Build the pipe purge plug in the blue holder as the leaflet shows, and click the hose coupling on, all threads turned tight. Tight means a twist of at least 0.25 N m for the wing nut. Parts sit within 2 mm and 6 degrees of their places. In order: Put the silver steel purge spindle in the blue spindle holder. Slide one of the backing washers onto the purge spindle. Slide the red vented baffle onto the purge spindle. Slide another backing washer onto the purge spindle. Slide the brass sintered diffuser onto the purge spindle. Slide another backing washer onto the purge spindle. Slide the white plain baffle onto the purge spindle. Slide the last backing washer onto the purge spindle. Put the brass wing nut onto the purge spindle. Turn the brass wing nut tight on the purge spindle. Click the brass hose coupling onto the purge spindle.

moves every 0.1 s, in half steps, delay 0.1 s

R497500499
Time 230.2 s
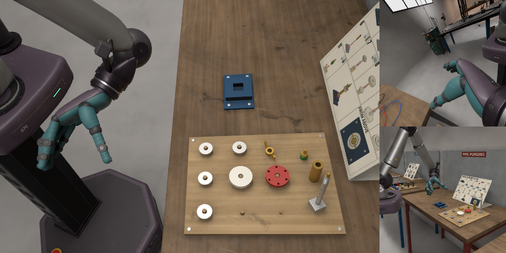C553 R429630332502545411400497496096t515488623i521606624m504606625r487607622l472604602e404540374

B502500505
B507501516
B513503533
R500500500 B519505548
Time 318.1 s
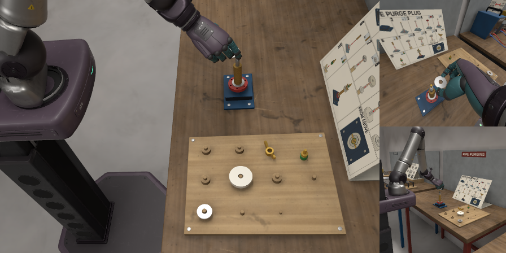C553 R505661427540588527557500418019t515524624i515570625m507545563r490542556l478542551e435542400

R505502514
R513506529
R516510537
R514512531
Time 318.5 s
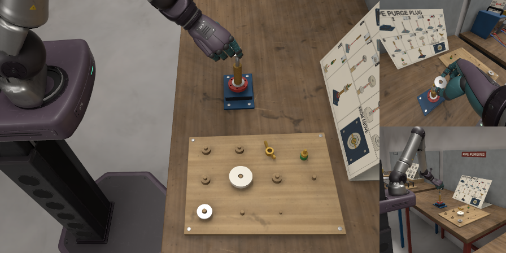C553 R507661430540588527557500418019t515524624i515570625m507545563r490542556l478542551e436543401

R505516518
R502520506
R498524500
R498522498
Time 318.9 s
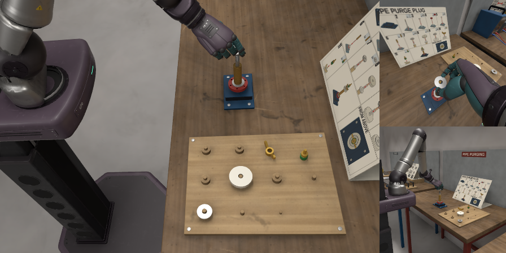C553 R508665433539588527557500418019t515524624i515570625m507545563r490542556l478542551e440546403

R498518498
R498512498
R498508498
R498506498
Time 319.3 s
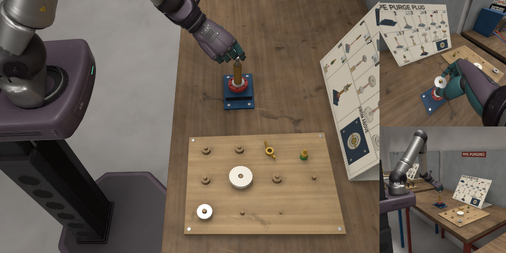C553 R508668433540588527557500418019t515524624i515570625m507545563r490542556l478542551e443548404

hold
hold
hold
hold
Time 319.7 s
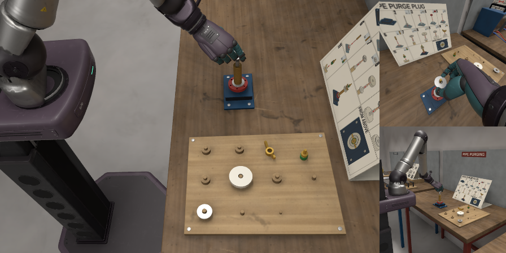C553 R508669433540588527557500418019t515524624i515570625m507545563r490542556l478542551e444549405

R498506498
R496516498
R496522498
R496522498
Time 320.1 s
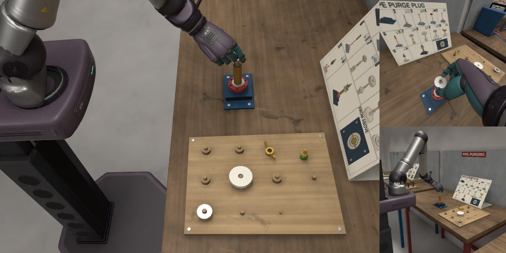C553 R508670433540588527557500418019t515524624i515570625m507545563r490542556l478542551e444549405

R498518498
R498514498
R498508498
R498506498
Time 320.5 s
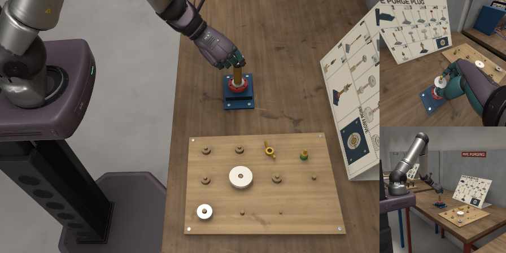C553 R508673433540588527557500418019t515524624i515570625m507545563r490542556l478542551e447552406

R500510500496500506500
R500516500489500513500
R502520502487500519500
R502516502485500521500
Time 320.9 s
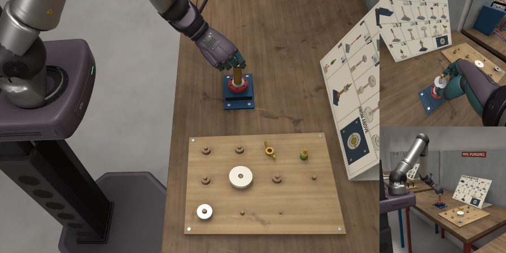C553 R508676433536590524557500418019t515524624i515570625m507545563r490542556l478542551e448553407

R500510500489500515500
hold
hold
hold
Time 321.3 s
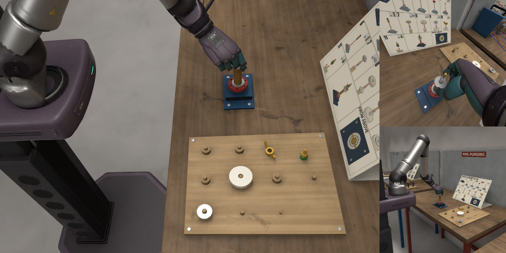C553 R509678433528594519557500418019t515524624i515570625m507545563r490542556l478542551e450555407

hold
Rt500506499i501494499
R494494494t500501500i500500501
R479480481t500498500i500502500
R464464458t500496500i500504500
R462458422500504500500t500488500i500510500m500499503r500499502l500499501
R471464390500508500500t500481500i500518500m500500506l501497503
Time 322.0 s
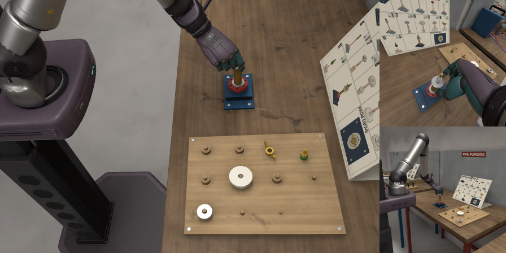C553 R506675431528594519557500418022t515522625i515572625m507545563r490542556l478542551e447552406

R483478367502510500500i500514500m500500506r500499506l501498505
R489490357502510500500t500491500m500500506r500499504
R491502355500510498500m500499505
R493510355500512498500m499499504r500500502l500500502
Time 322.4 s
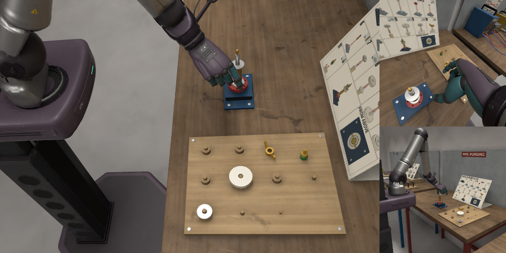C553 R503671411529594518553500415048t515504625i515589626m507544570r490540561l479539556e440545397

R493522357500512500500
R493530357500512500500r500500502l500500502e517514437
R493542361500510500500r500500502
R493550363500510498500r500500502l501500502
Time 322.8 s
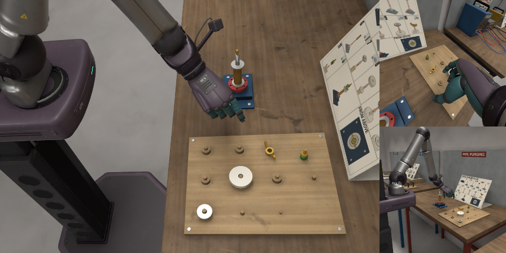C553 R502674387530594516547500412048t515503625i515589626m506543574r490540563l478539558e440545388

R495558370500510498500r500500502
R492560377500510498500
R493554398500508498500
R494542420500508498500
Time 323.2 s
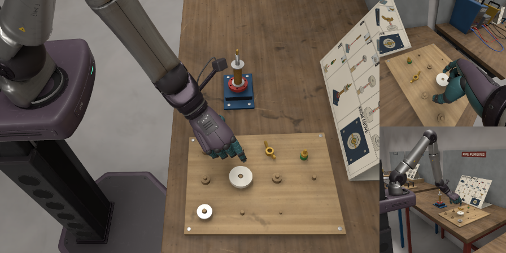C553 R501683365532594515542500409048t515503625i515589626m506543574r490540566l479539559e446552375

R496524452
R497510476
hold
hold
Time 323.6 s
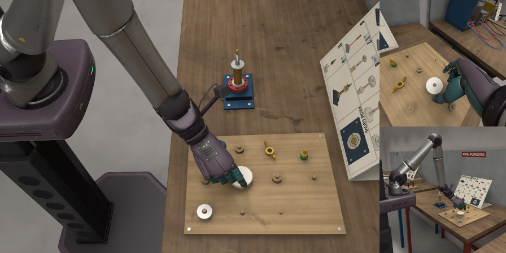C553 R501689354533593514539500408048t515503625i515589626m506543574r490540566l479539560e448557368

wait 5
R498498502
hold
hold
R500500502
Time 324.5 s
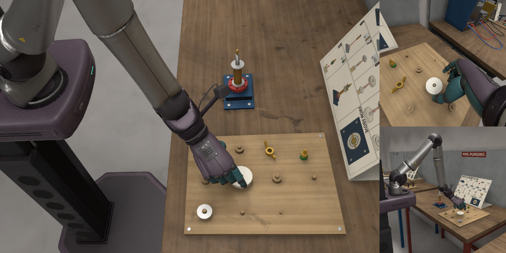C553 R501689354533593514539500408048t515503625i515589626m506543574r490540566l479539560e448557368

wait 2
R498498500
R500506500
R504520502
R510534504
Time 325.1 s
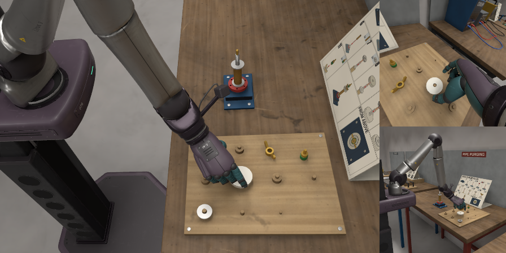C553 R501689355533593514539500408048t515503625i515589626m506543574r490540566l479539560e449557368

R514544507
R514544507
R508538506
R504528502
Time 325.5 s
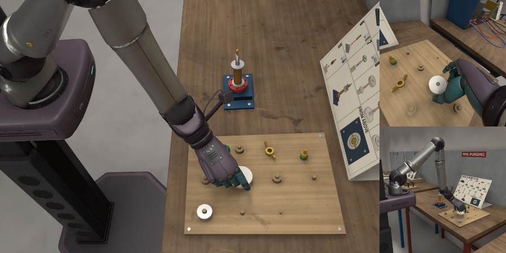C553 R503695355533593514539500408048t515503625i515589626m506543574r490540566l479539560e454563366

R498518502
R498510500
hold
hold
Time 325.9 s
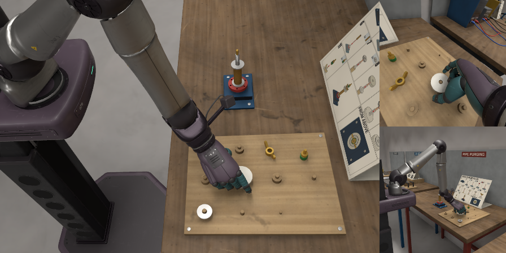C553 R504700356533593514539500408048t515503625i515589626m506543574r490540566l479539560e456567366

hold
Rt500503500i500496500
hold
Ri500496500
Rt500503500i500496500
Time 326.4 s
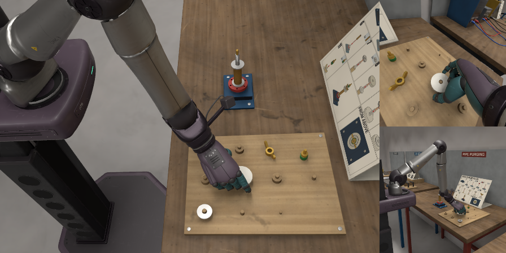C553 R504700356533593514539500408044t515506625i515586626m506543574r490540566l479539560e456567366

Ri500496500
Rt500503500i500496500
Ri500495500
Rt500503500
Ri500495500
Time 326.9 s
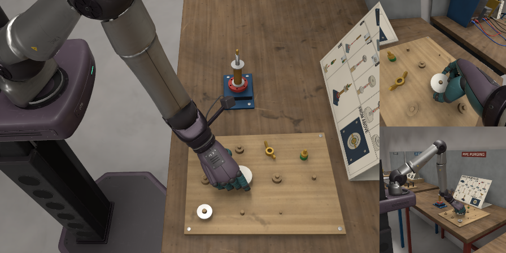C553 R504700356533593514539500408037t515509625i515580626m506543574r490540566l479539560e456567366

Rt500503500i500501500
Ri500496500
Rt501509499i501489498m501500498r500500498l500500498
Rt501515498i501482497m501500497r500500497
Rt501516498i501482497l501500497
Rt501518498i502481497m500500497r500500497
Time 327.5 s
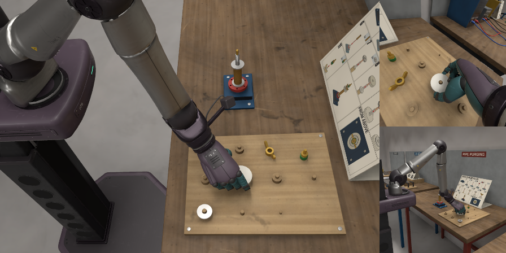C553 R504700356533593514539500408035t515511624i515578625m507543571r490540564l479539558e456567366

Rm500500497r500500497l501501497
Rm500500497
R498490500m500500497r500500497l500500498
R498478502m500500497l500500498
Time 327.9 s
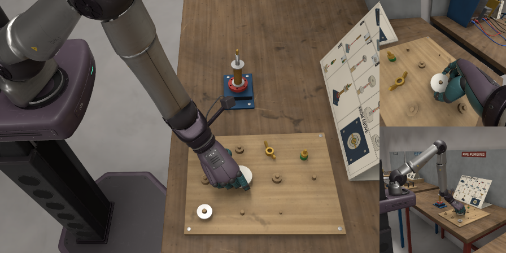C553 R504700356533593514539500408034t515512624i515578625m507543568r490540561l479540555e456567365

R498456508m500500497r500501497l500500498
R499436520500498500500
R501424550500498498500m500501498r500501498l500501498e460436546
R502420578502496496500
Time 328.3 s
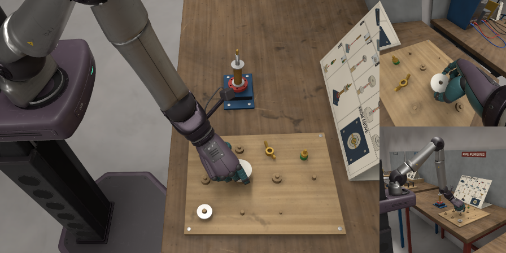C553 R504692358533593514539500408034t514511624i515578625m507543565r490541558l479540552e453562368

R503422602502496496500
R504422610502494496500t502518498m500501499r500501499l500501499
R504424614502494496500
R504424616502494496500
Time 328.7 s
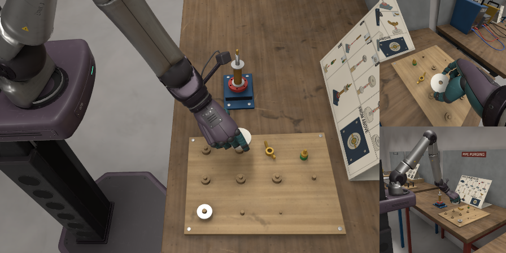C553 R505679374535592516542500409035t515511624i515578625m507545563r490542556l478541551e446551379

R504426614502496494500r499501500
R504426616504496494500
R504434618504494494500
R506444622
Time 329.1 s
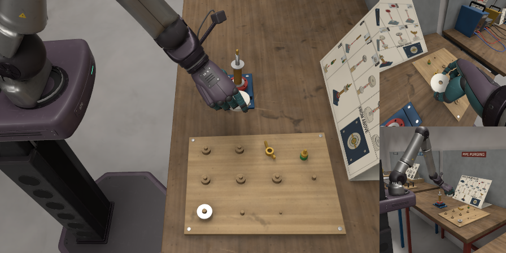C553 R506667394537591518544500410035t515511624i515578625m507545563r490542556l478542551e438544390

R506460624502494496500
R506474624502496496500
R505486606502496496500
R502492582
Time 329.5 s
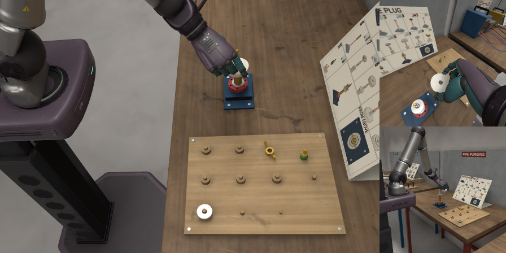C553 R508660415539590520547500412035t515511624i515578625m507545563r490543556l478542551e434542397

R500496548502498498500
hold
R498498504
hold
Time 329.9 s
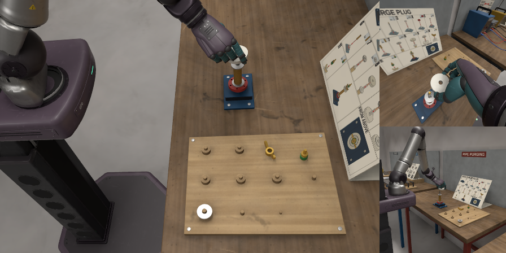C553 R508660423540589521548500412035t515511624i515578625m507545563r490543556l478542551e436543400

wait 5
R496498496
hold
hold
hold
hold
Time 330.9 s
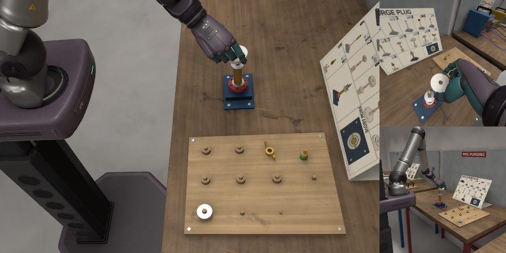C553 R508660423540589521548500412035t515511624i515578625m507545563r490543556l478542551e436543400

R499500510
R501502524
R502504538
R502506542
R500506536
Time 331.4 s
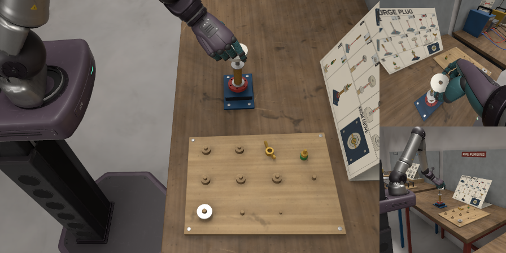C553 R508660427540589522548500412035t515511624i515578625m507545563r490543556l478542551e437544402

R499508526
R499514514
R498522506
R498524500
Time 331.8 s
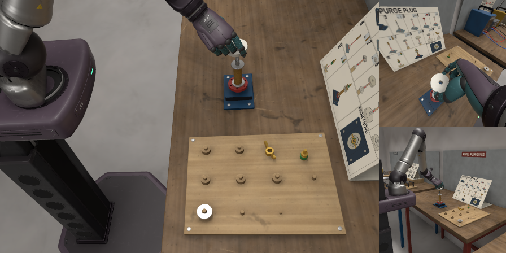C553 R509662432540589521548500412035t515511624i515578625m507545563r490543556l478542551e440546404

R496524498
R498518498
R498512498
R498508498
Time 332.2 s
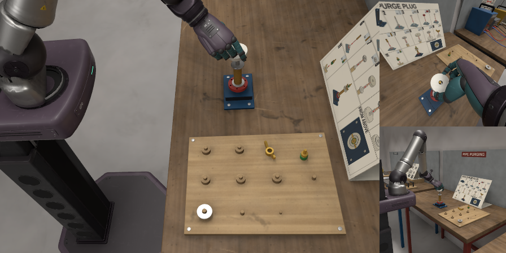C553 R509666432540589521548500412035t515511624i515578625m507545563r490543556l478542551e443548406

R500504498
hold
hold
hold
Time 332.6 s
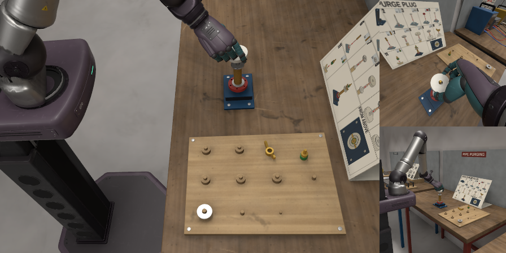C553 R509668432540589521548500412035t515511624i515578625m507545563r490543556l478542551e444549406

R496508498
R496516498
R496524498
R496522498
R496518498
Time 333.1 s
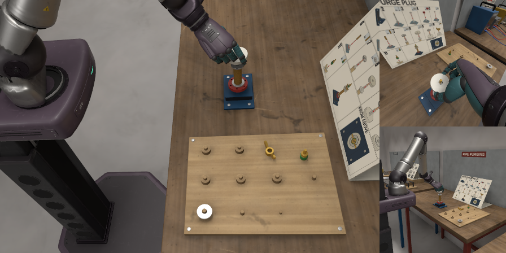C553 R509670432540589521548500412035t515511624i515578625m507545563r490543556l478542551e445550407

R496512498
R498508498
R500506498
R500508500498500504500
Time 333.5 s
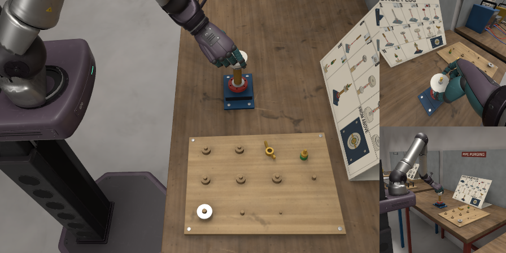C553 R509673432540589521548500412035t515511624i516578625m507545563r490543556l478542551e447552408

R500512500496500510500
R500514500491500514500
R500512500491500516500
hold
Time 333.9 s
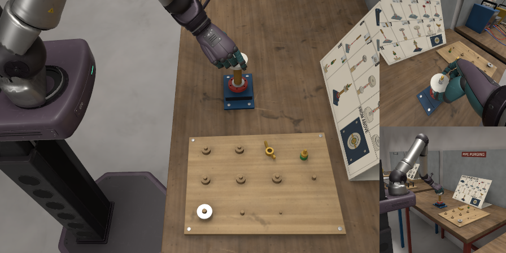C553 R509675433536591519548500412035t515511624i515578625m507545563r490543556l478542551e449554408

hold
R498498498
hold
hold
Rt501509500i500491499
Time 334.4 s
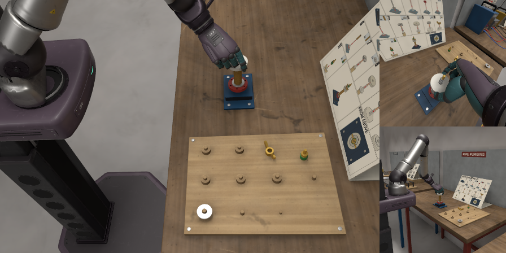C553 R509676433531593517548500412035t515511624i515578625m507545563r490543556l478542551e450555408

R494494494t500501500i500500501
R477480483t500498500i500502500
R460464464500502500500t500496500i501504500
R447458429500506500500t500490499i500511499m500499503r500499502l500499501
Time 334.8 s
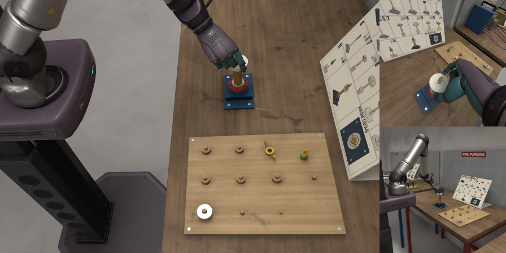C553 R507674431532593517548500412038t515510625i515580626m507545563r490543556l478542551e449554408

R447464397500512500500t500493500m500499507r500499504l501498505
R452476373500518502500t500497500m500498507l500499504
R459484366500520502500i500502500m500499507r500499506l501498504
R461490362500522502500m500500505l501499504
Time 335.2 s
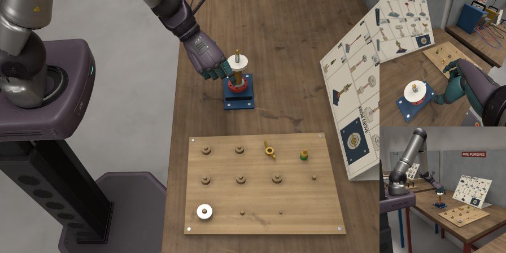C553 R499669415532593515541500409049t515502624i515590625m507543570r490541560l478540555e440546401

R459496362500520500500t500501500r500499505l501499504
R459504360500520500500r500500502
R459512362500520500500r500500502
R461520362500520500500
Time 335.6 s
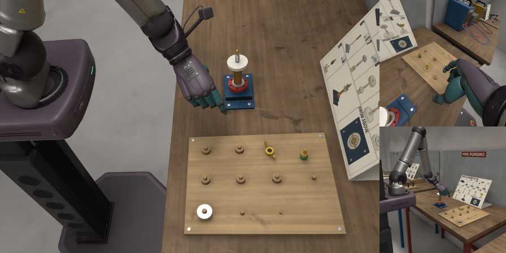C553 R493669392534594511530500405049t515503624i515590625m507543574r490540565l479539559e434541394

R461528364500522500500e512510453
R461536366498520500500e523518447
R461544368498520500500e531526441
R462550370498520500500e537534436
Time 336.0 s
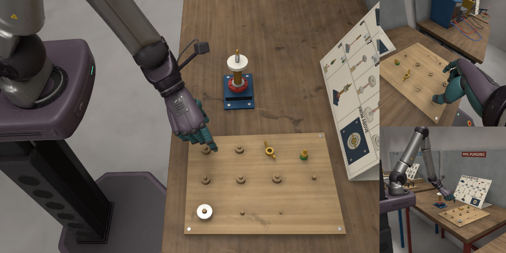C553 R487674369535594507519500402049t515503624i515590625m507544574r490540566l479539559e435542386

R462556374500520500500
R464558376500520500500
R464558382500518500500
R469550400500514500500
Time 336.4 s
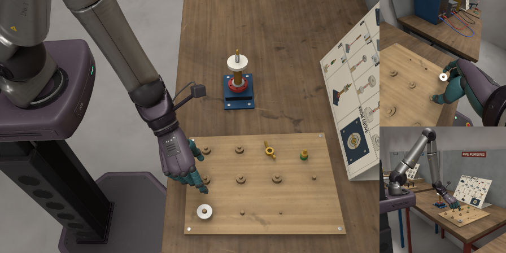C553 R481683347535594503508500400049t515503624i515590625m507544574r490540566l479539559e441549375

R476538423500512500500
R484524453
hold
hold
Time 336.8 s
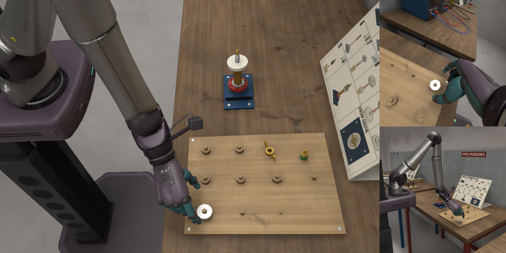C553 R478690335535594501501500400049t515503624i515590625m507544574r490540566l479539559e445555365

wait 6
R498498502
hold
hold
R504514500t500511500i500488500
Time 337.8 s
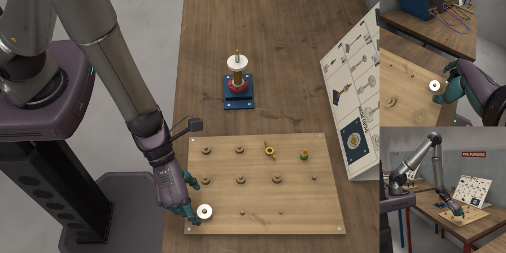C553 R478690335535594500501500400049t515503624i515590625m507544574r490540566l479539559e445555364

R508528500t500504500i500495500
R512542501t500503500i500497500
R512546499t500503500i500496500
R508542498
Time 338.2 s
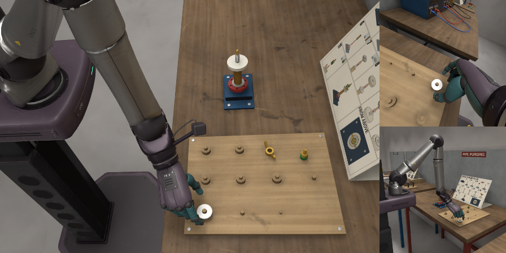C553 R479694335535594501501500400040t515509624i515584625m507544574r490540566l479539559e448559363

R504534498
R502522500t500499500i500499500
R500514500t500506499i500493499r500500499l500501500
Rt500503500i499500500r501500500
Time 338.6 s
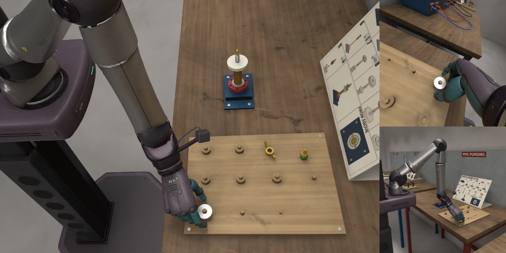C553 R480700335535594501501500400035t515512624i515579625m507544574r490540566l479539559e452565360

Rt500506500i500495500r500500499
Rt500499500i500503500r500500501l500500501
hold
Rt500498500
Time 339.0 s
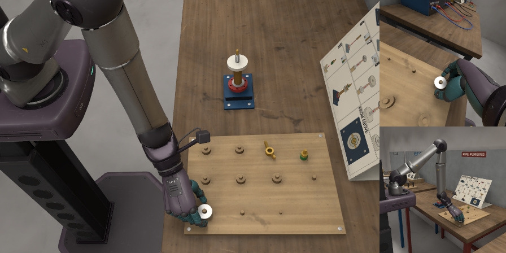C553 R480701334535594500501500400029t515516624i515576625m507544574r490540566l478539559e453566360

hold
Rt500505500i500495500
Ri500495500
Rt500505500
Rt500504500i500496500
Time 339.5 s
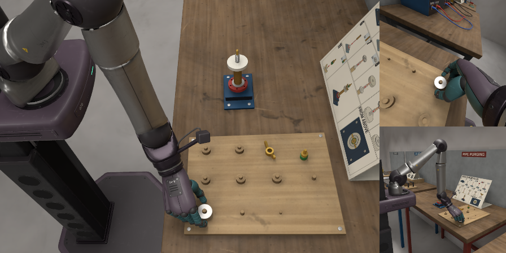C553 R480701335535594501501500400026t515518624i515575625m507544574r490540567l478539560e453566360

Rt500504500i500496500
Rt500504500
Rt500504500i500496500
Rt500501500i500500501
